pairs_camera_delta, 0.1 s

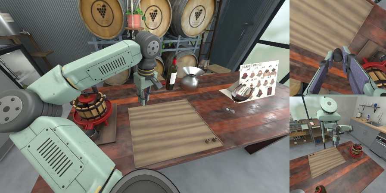R -3 13 477, -5 72 69, -78 41 -47, 21. Base. Head 0 40. Camera 555, 0 -77 -64

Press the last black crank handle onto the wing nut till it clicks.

position x=-60 y=-22 z=-9 rotation rx=+0.5 ry=-0.3 rz=+1.1 grip=-10 | base forward=+0 left=+0 turn_left=+0.0
